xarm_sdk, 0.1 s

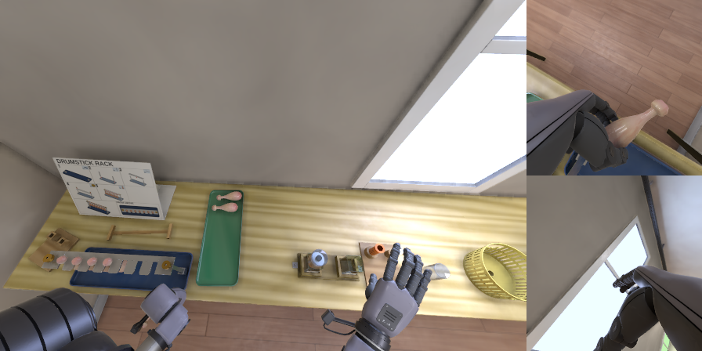R 447 -165 414, 89 -5 -45, 45 1 89, 96, tips 15 -12 123, 26 105 124, 5 106 125, -16 106 122, -40 102 103. L 30 356 78, -12 75 -65, -5 64 76, 38, tips 15 -20 124, 23 -73 126, 5 -72 125, -12 -43 56, -28 -40 51. Base. Camera 218 38 938, 45 30 -84, 55 -83 0
right.set_servo_cartesian([447.0, -165.0, 413.9, 117.0, 1.6, 87.6])
right.set_gripper_position(850)
right.move_thumb(15.0, -12.1, 123.1)
right.move_index(25.9, 105.4, 124.4)
right.move_middle(5.0, 106.4, 125.3)
right.move_ring(-16.1, 106.2, 121.7)
right.move_little(-39.7, 102.0, 103.2)
left.set_servo_cartesian([30.0, 355.5, 77.6, 130.2, -2.5, -172.9])
left.set_gripper_position(334)
left.move_thumb(14.8, -19.9, 124.4)
left.move_index(22.8, -73.2, 125.5)
left.move_middle(5.0, -72.2, 124.8)
left.move_ring(-11.8, -43.0, 55.8)
left.move_little(-27.7, -40.1, 50.6)
base.move(0.0, 0.0, 0.0)

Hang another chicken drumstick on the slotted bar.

right.set_servo_cartesian([447.2, -165.2, 413.9, 117.0, 1.6, 87.6])
right.move_ring(-16.1, 106.2, 121.8)
left.set_servo_cartesian([13.3, 387.5, 78.8, 121.6, -12.5, -183.3])
left.set_gripper_position(206)
left.move_thumb(15.7, -30.8, 122.7)
left.move_index(21.9, -66.5, 124.4)
left.move_middle(5.0, -67.9, 123.7)
left.move_ring(-11.7, -43.0, 55.9)
left.move_little(-27.5, -40.2, 50.5)
base.move(-0.3, 0.1, 0.0)
